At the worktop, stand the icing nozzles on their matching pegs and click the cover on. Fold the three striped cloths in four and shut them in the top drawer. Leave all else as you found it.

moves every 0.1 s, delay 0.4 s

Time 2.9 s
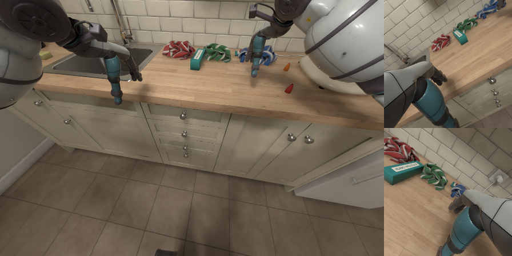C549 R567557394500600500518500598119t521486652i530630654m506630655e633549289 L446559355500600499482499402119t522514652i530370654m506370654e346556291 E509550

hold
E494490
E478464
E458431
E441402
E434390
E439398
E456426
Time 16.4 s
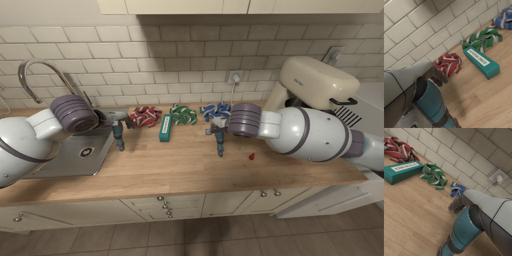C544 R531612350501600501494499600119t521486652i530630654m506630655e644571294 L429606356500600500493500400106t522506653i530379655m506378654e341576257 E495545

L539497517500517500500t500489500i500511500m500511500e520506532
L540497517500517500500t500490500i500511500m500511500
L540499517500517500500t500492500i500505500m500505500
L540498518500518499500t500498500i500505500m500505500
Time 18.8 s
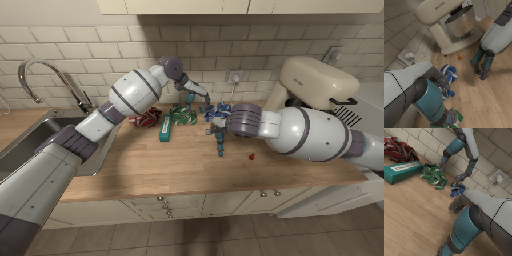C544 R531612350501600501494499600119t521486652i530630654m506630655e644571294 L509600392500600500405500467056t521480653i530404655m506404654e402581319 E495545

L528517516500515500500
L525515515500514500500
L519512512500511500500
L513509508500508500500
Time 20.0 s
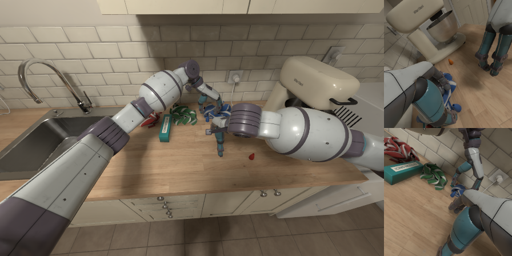C544 R531612350501600501494499600119t521486652i530630654m506630655e644571294 L527611403500600500400500502056t521480653i530404655m506404654e427579327 E495545

L500524500t500498500i500502500e499507497
L500520500t501487498i500509499m500505500e499505498
L499516500t500501500i500501500m500501500
L500512500i500499500m500502500
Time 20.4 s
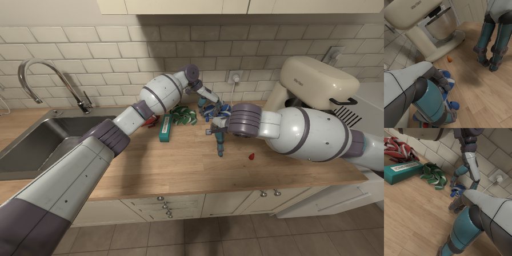C544 R531612350500600501494499600119t521486652i530630654m506630655e644571293 L527617403500600500400500502048t522475653i530408654m506405654e427581326 E495545

L500506500
hold
L500501500
hold
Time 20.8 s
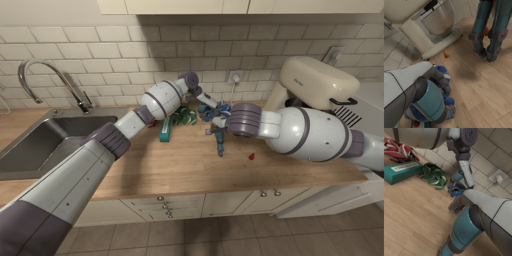C544 R531612350500600501494499600119t521486652i530630654m506630655e644571293 L527625403500600500400500502040t522470652i530412654m506408654e427584325 E495545

Lt500499500
Lt500496500i500504500m500503500
Lm500504500
Lt500496500i500504500
Lt500497500i500504500m500504500
Lt500497500i500504500m500504500
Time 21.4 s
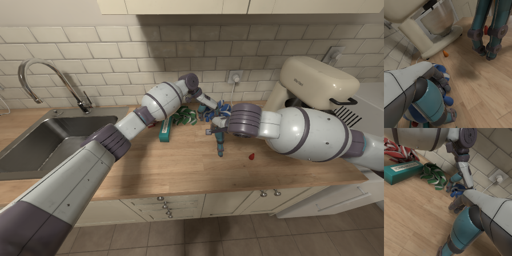C544 R531612350500600501494499600119t521486652i530630654m506630655e644571293 L527626403501600500400501502046t521475653i530409654m506409654e427585325 E495545

Lt500497500i500504500
Lt500497500i500504500m500504500
Lt500497500i500504500m500504500
Lt500497500i500504500
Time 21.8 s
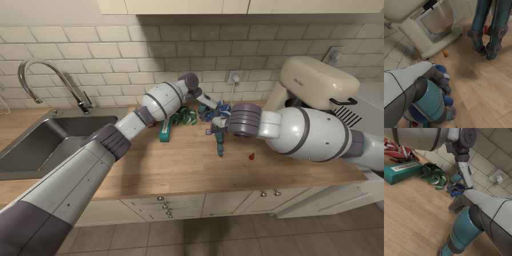C544 R531612350500600501494499600119t521486652i530630654m506630655e644571293 L527626403500600500400500502036t522471653i530415654m506414654e427585325 E495545

Lt500496500i500504500m500504500
Li500504500m500504500
Lt500496500i500504500m500504500
Lt500496500i500504500m500504500
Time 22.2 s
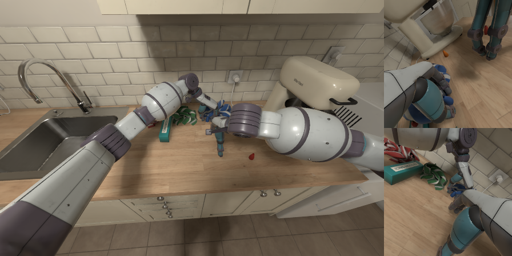C544 R531612350500600501494499600119t521486652i530630654m506630655e644571293 L527626403500600500400500502029t522468653i530419654m506418654e427585325 E495545

Li500504500m500504500
Lt499496500i500504500m500504500
Lt499496500i500505500m500504500
Lt500501500i500499500m500504500
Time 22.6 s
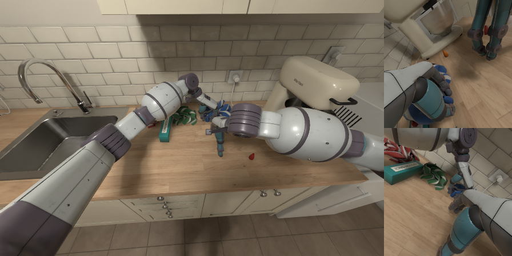C544 R531612350500600501494499600119t521486652i530630654m506630655e644571293 L527626403500600500400500502020t522463653i530424654m506423654e427585325 E495545

Lt500498500i500502500m500501500
Lt501492498i500505498m500502499
Lt501489498i500507498m500502499
Lm500503499
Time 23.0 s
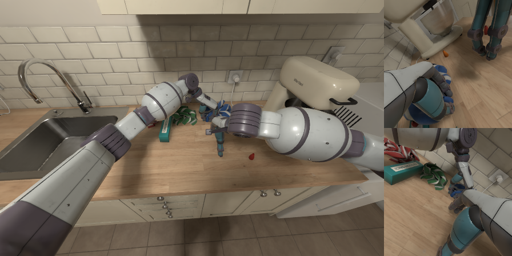C544 R531612350500600501494499600119t521486652i530630654m506630655e644571293 L527626403500600500400500502015t521462654i530427655m506426655e427585325 E495545

hold
Lt501490497i500506498
Li500507498
L500500500m500504499
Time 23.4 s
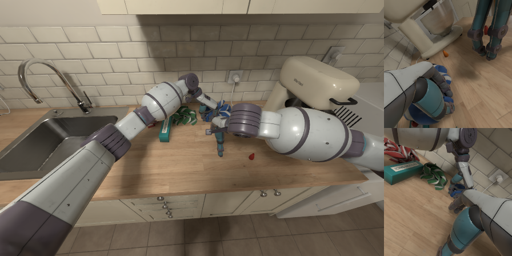C544 R531612350500600501494499600119t521486652i530630654m506630655e644571293 L527626403500600500400500502013t522461653i530428654m506426654e427585325 E495545

L500494500
L500486500500500501500t501490498
L500476500
L500471499t501489497
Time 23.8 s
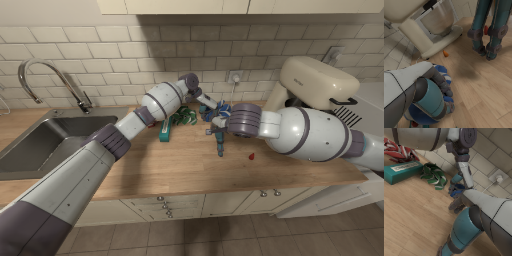C544 R531612350500600501494499600119t521486652i530630654m506630655e644571293 L527626403500600500400500502012t522460653i530428655m506426655e427585325 E495545

L500472498500498500500i499508498
L500476498500497500500
L497481498500492500500t501489497m501504498
L494483497500486500500t501488497
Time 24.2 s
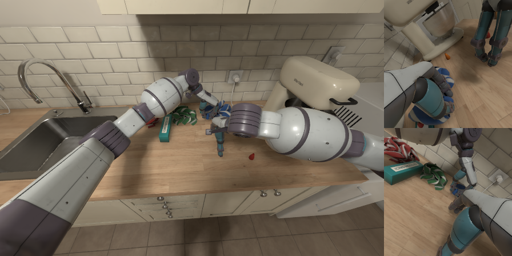C544 R531612350500600501494499600119t521486652i530630654m506630655e644571293 L527617403500600500400500502012t522460653i530428655m505427655e427581326 E495545

L490485495500483500500i500509497
L486486494500483499500e473499493
L481488493500483499500
L477489491500482500500
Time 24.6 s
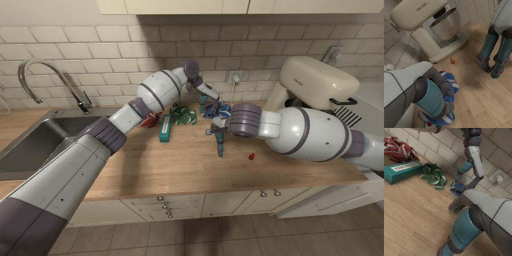C544 R531612350500600501494499600119t521486652i530630654m506630655e644571293 L525608402499600500400499490012t521460653i530428655m506427655e423579326 E495545

L474491490500482500500
L472491490500483500500
L471494489500484500500
L472495489500486500500
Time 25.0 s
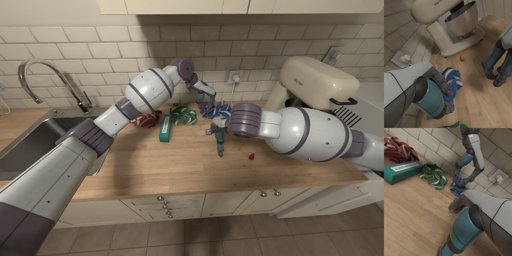C544 R531612350500600501494499600119t521486652i530630654m506630655e644571293 L518603399499600500406499465012t521460653i531428655m506427655e411579323 E495545

L476498491500488500500
L482499494500491500500
L490501496
L496500499
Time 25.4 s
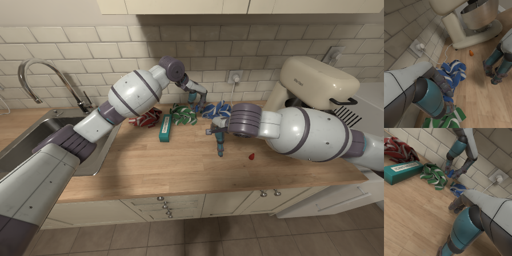C544 R531612350500600501494499600119t521486652i530630654m506630655e644571293 L506600395499600500417500444012t521460653i531428655m506427655e398581317 E495545

hold
Lt502487496
hold
L500500500500499500500 B500504500
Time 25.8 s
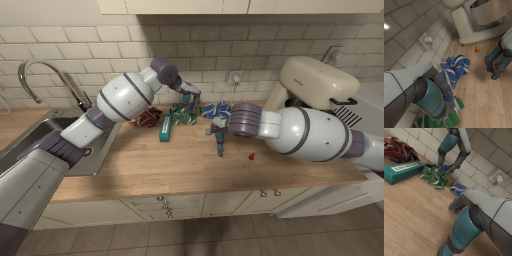C544 R531612350500600501494499600119t521486652i530630654m506630655e644571293 L501600393500600500422500437012t521460653i531428655m506427655e393582314 E495545

B500511500
B500519500
B500526500
B500529500
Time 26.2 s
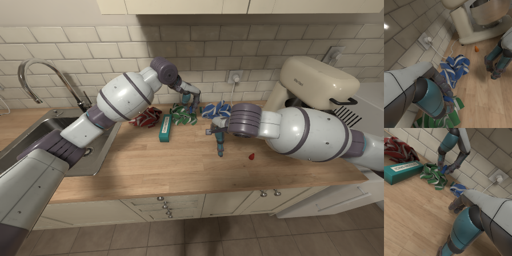C544 R531612350500600501494499600119t521486652i530630654m506630655e643571293 L501600393499600500422500437012t521459653i531428655m506427655e393581314 E495545

B500528500
B500524500
B500517500
hold
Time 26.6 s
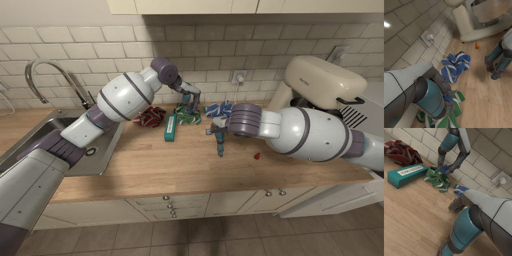C544 R531612350500600501494499600119t521486652i530630654m506630655e644571293 L501600393499600500423500437012t521459653i531428655m506427655e394581314 E495545

hold
hold
hold
Lt503487497
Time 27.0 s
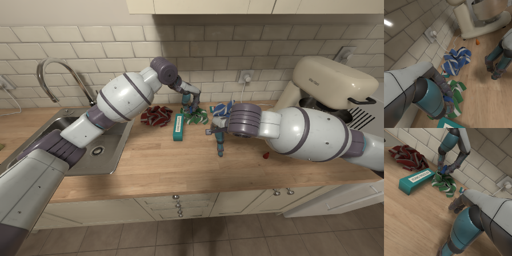C544 R531612350501600501494499600119t521486652i530630654m506630655e645571294 L501600393500600500423500437012t521459653i531428655m506427655e395581314 E495545

hold
hold
hold
hold
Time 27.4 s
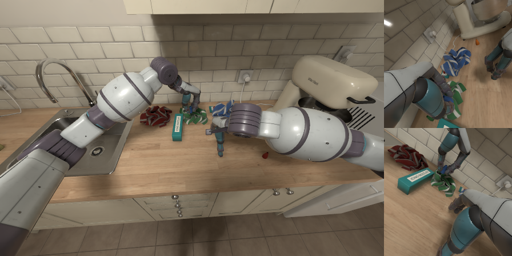C544 R531612350500600501494499600119t521486652i530630654m506630655e643571293 L501600393499600500423500437012t521459653i531428655m506427655e393581314 E495545

hold
hold
R507497506500501500500t500503501i500497501m500497500
R515494513500502500500t500506501i500494501m500493500
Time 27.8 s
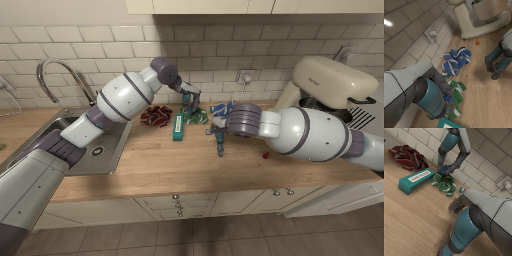C544 R531612350500600501494499600119t521486652i530630654m506630655e644571293 L501600393499600500423500437012t522460653i531428655m506427655e393581314 E495545

R523490521500504500500t500509501i500491501m500490500
R528489526500505500500t500511501i500490500m500489500
R529489530500505501500t500511500i500490500m500489500
R526489532501505501500t500511500i500490500m500489500
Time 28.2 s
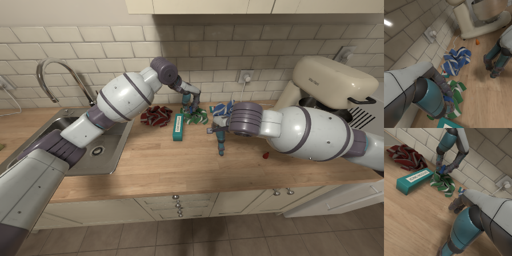C544 R534610353501600501495499600117t521489653i530627655m506627654e646570292 L501600393499600500423500437012t522460653i531428655m506427655e394581314 E495545

R524491533503505500500t500503500i500498500m500499500
R522491534505505499500t500516500i500489500m500494499
R521493534506505499500t500501500i500499500m500498500
R520493535506505499500t500502500i500497500m500495500
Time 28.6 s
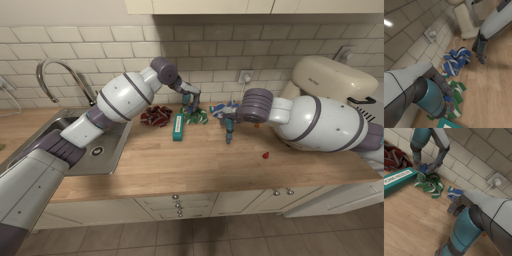C544 R546606364500600501503499600090t522503653i530613655m506614654e649565288 L501600393499600500423500437012t522460653i531428655m506427655e393581314 E495545

R520494537506505499500
R518494538506505500500
R515495536506505500500
R512496533505505499500
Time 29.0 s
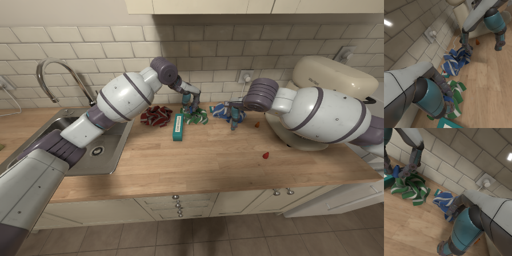C544 R555602379501600507510492599079t521509654i530609655m506609654e650564288 L501600393499600500423500437012t522460653i531428655m506427655e393581314 E495545

R508497527504504499500
R505498520503502500500
R502499510502501500500
hold
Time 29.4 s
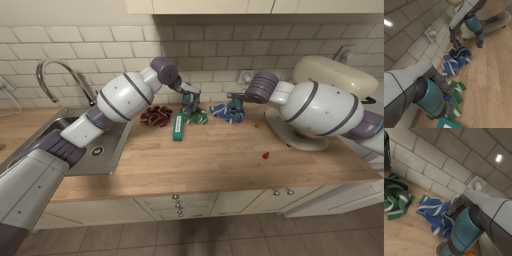C544 R562600394503599514517486598080t521508654i530608655m506608654e648564291 L501600393499600500423500437012t522460653i531428655m506427655e393581314 E495545

R500500500
R500500500501500500500
hold
hold
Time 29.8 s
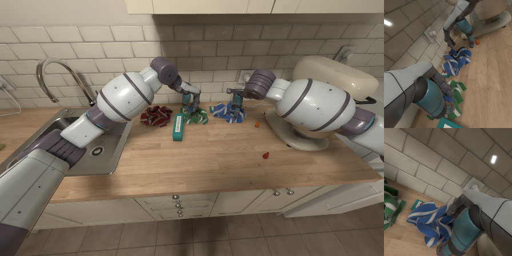C544 R564600400503599516519483597080t521508654i530608655m506608654e647565292 L501600393499600500423500437012t522460653i531428655m506427655e393581314 E495545

R497502511498497500500m500498500
R493505524495493500500t500503500i500496500m500495500
R490509535493489500500
R489513538491487501500m500495500
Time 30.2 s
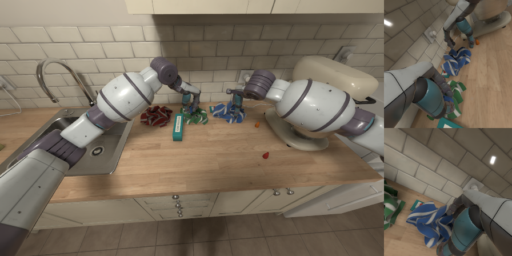C544 R564600400503598517519483597080t521508654i530608655m506608654e647565292 L501600393499600500423500437012t522460653i531428655m506427655e393581314 E495545

R492516532491487501500t500503500i500496500 Lm500503499
R495518522493488501500t500503500
R498521512496492501500t500503500
R499523505t500499500i500500499
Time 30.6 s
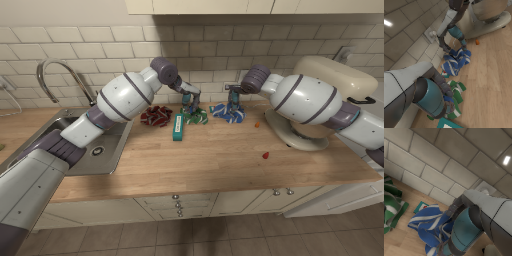C544 R560603412501600507505493600073t521510654i530605655m506603654e640566301 L501600393499600500423500437012t522460653i531428655m506427655e393581314 E495545

R500526501t500507499i500495499m500497499
R500525501t500500499i500499500m500499500
R501522501t500504500i500497500m500498500
R500516501t500498500i500502500m500502500
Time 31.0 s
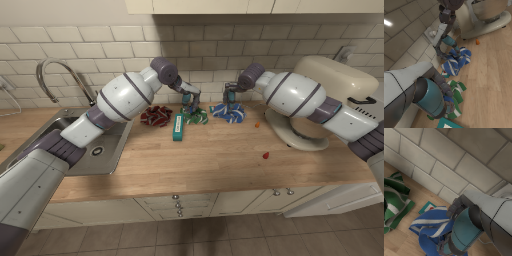C544 R559612418500600499493501600068t521513654i530602655m506602654e635568305 L501600393499600500423500437012t522459653i531428655m506427655e393581314 E495545

R500509500
Rt500499500m500504501
Rm500505501
hold
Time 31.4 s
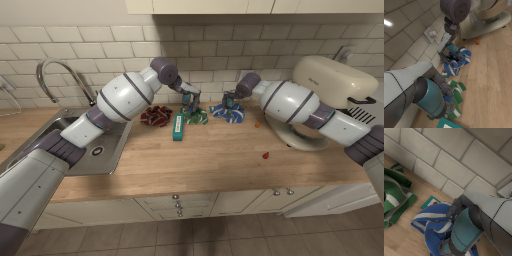C544 R559621419500600500493500600062t522516653i530599654m506598654e635571304 L501600393499600500423500437012t522459653i531428655m506427655e393581314 E495545

Ri500502500m500505501
Ri500502501
Rm500505502
hold
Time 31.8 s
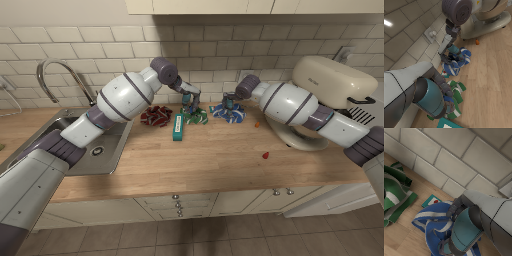C544 R559622419500600500493500600065t521515653i530601654m506599654e635571304 L501600393499600500423500437012t522459653i531428655m506427655e393581314 E495545

Rt500502500i501500500m500502501
Rt500505500i500496500m500496500
Rt500505500m500495500
Rt500505500i500495500m500494500
Rt500504500i500495500m500495500
Rt500504500i500494500m500494500
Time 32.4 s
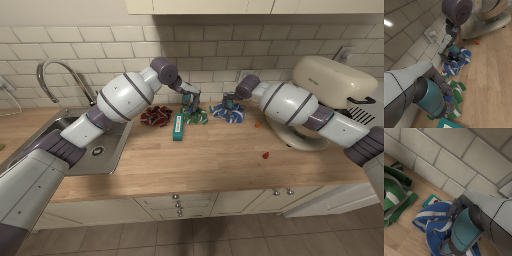C544 R559621419500600500493500600064t522516653i530601655m506600655e635571304 L501600393499600500423500437012t522459653i531428655m506427655e393581314 E495545

Ri500494500m500495500
Rt500504500i500493500m500495500
Rt500504500i500493500m500495500
Rt500504500i500493500m500495500
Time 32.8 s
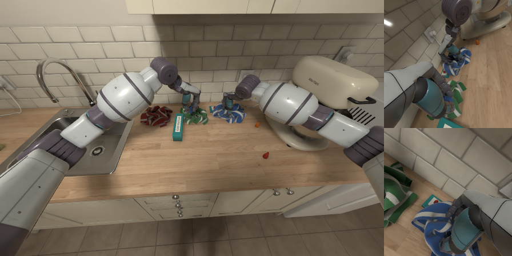C544 R559622419500600500493500600052t522522653i530595655m506593655e635571304 L501600393499600500423500437012t522459653i531428655m506427655e393581314 E495545

Rt500504500i500493500m500495500
Rt500504500i500493500m500495500
Rt500504500i500493500m500495500
Rt500505500i500493500m500495500
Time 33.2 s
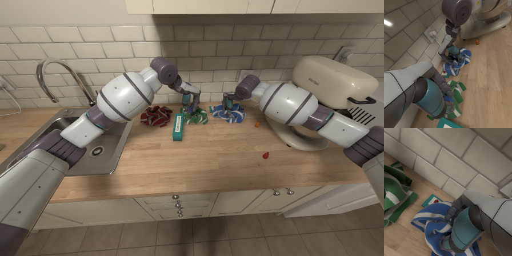C544 R559622419500600500493500600040t522526653i530587655m506587655e635571304 L501600393499600500423500437012t522459653i531428655m506427655e393581314 E495545

Rt499505500i500493500m500494500
Rt499505500i500492499m500494500
Rt500505500i500492499m500494500
Rt500505500i500493500m500494500
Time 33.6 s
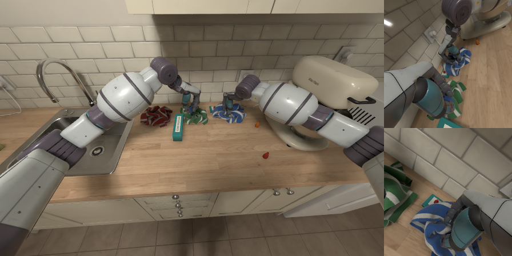C544 R559622419500600500493500600029t522530653i530579655m506581655e635571304 L501600393499600500423500437012t522459653i531428655m506427655e393581314 E495545

Rt500506500i500495500m500494500
Rt500506500i500494500m500494500
Rt500506499i500493499m500494499
Rt500506499i500493499m500494499
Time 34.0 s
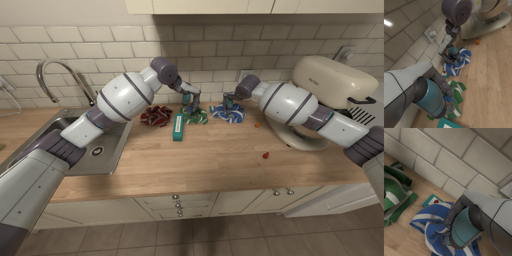C544 R559622419500600500493500600017t521535653i530571655m506574655e635571304 L501600393499600500423500437012t522459653i531428655m506427655e393581314 E495545

Rt500506500m500494499
Rm500494499
Rt500505500m500495500
Rt500507499
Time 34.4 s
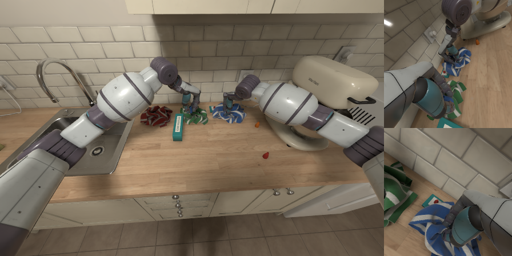C544 R559622419500600500493500600004t522541653i530563655m506568655e635571304 L501600393499600500423500437012t522459653i531428655m506427655e393581314 E495545

Rt500508499
Rt501512496i499492497m500498498
Rt502522492i499484494m501494496
Rt503532487i498477490m501490495
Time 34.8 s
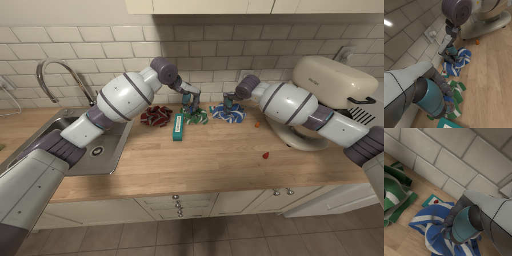C544 R559622419500600500493500600000t521544654i530563655m506562655e635571304 L501600393499600500423500437012t522459653i531428655m506427655e393581314 E495545

hold
hold
Rt503531487
hold
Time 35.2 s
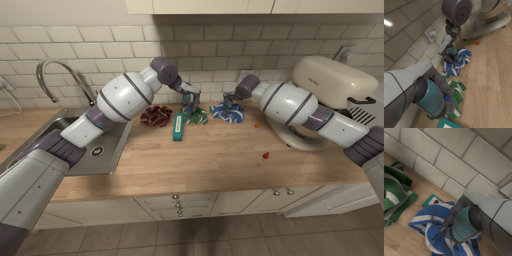C544 R559622419500600500493500600000t522546654i531563655m506558653e635571304 L501600393499600500423500437012t522459653i531428655m506427655e393581314 E495545

hold
R500496499501500500500
R500491499502500500500
R500485499503500500500
R500481499504500500500
R500479499504500500500
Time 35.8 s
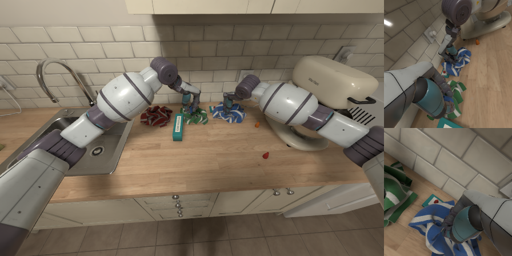C544 R559622419500600500493500600000t522546654i531562655m506556653e635571304 L501600393499600500423500437012t522459653i531428655m506427655e393581314 E495545

R501480499504500500500
R500480499504500501500
R500480499504500501500
R500480499504500500500
